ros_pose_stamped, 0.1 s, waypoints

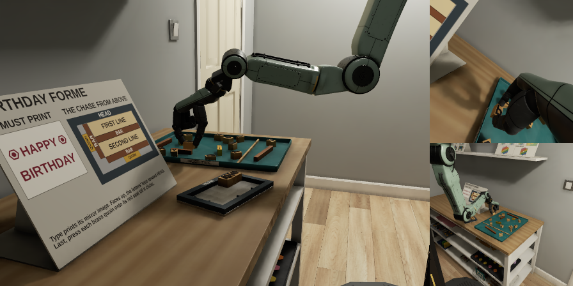R 595 273 74, 5 1 -100, 99 16 5, 12, tips 19 34 149, 20 78 150, 8 52 79, -13 50 71. Base. Camera -53 1205 349, 50 -83 -24, -86 -51 0
pose: {position: {x: 0.5954, y: 0.2732, z: 0.0739}, orientation: {x: 0.649, y: 0.761, z: 0.017, w: 0.016}}
gripper: {position: 0.0123}
thumb: {thumb_x: 0.0195, thumb_y: 0.0336, thumb_z: 0.1486}
index: {index_x: 0.0205, index_y: 0.0776, index_z: 0.1498}
middle: {middle_x: 0.0081, middle_y: 0.0524, middle_z: 0.0788}
ring: {ring_x: -0.0134, ring_y: 0.0496, ring_z: 0.0709}
base: {forward: 0.0000, left: 0.0000, turn_left: 0.000}

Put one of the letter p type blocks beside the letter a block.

pose: {position: {x: 0.5652, y: 0.2973, z: 0.0775}, orientation: {x: 0.463, y: 0.886, z: 0.013, w: 0.006}}
gripper: {position: 0.0000}
thumb: {thumb_x: 0.0205, thumb_y: 0.0437, thumb_z: 0.1464}
index: {index_x: 0.0218, index_y: 0.0671, index_z: 0.1472}
middle: {middle_x: 0.0080, middle_y: 0.0524, middle_z: 0.0767}
ring: {ring_x: -0.0134, ring_y: 0.0506, ring_z: 0.0679}
